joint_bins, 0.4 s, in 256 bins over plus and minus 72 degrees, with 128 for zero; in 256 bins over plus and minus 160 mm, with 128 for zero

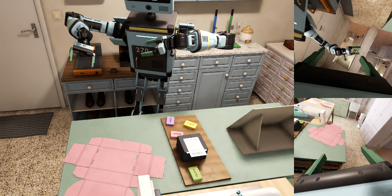R joints 147 65 -123 118 58 -39 29, 573 -284 320, 85 25 -47, 46 -79 41, 110. L joints 127 52 -95 112 -20 42 -45, 409 49 381, -9 -94 -32, 97 -2 -23, 110. Torso joints 477. Base. Camera 1575 325 870, -80 -18 -57, -23 97 2

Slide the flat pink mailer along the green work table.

128 128 128 128 128 128 128 255 139 138 112 134 166 88 165 255 127 128 128 128
